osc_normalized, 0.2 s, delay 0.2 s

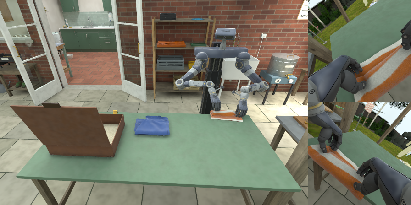R 469 -91 863, 11 15 -98, 98 14 14, 26, tips 15 26 124, 21 67 126, 4 67 126, -13 68 122, -27 70 109. L 519 77 837, -8 -15 -98, -98 16 6, 29, tips 15 -23 124, 21 -67 125, 4 -67 125, -13 -67 121, -28 -69 110. Base. Camera 1811 -605 1744, -85 -5 -52, -5 100 -2

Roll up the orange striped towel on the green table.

[-0.014, 0.001, -0.077, -0.006, 0.039, -0.004, 0.35, -0.002, -0.012, 0.000, 0.000, 0.013, 0.000, 0.000, 0.008, 0.000, 0.000, 0.007, 0.000, 0.000, 0.008, 0.000, -0.016, 0.000, 0.101, 0.000, -0.105, 0.000, 0.56, 0.001, -0.009, -0.003, 0.000, 0.000, 0.000, 0.000, 0.000, 0.000, 0.000, -0.010, 0.000, -0.001, -0.010, 0.000, 0.000, 0.000, 0.000]
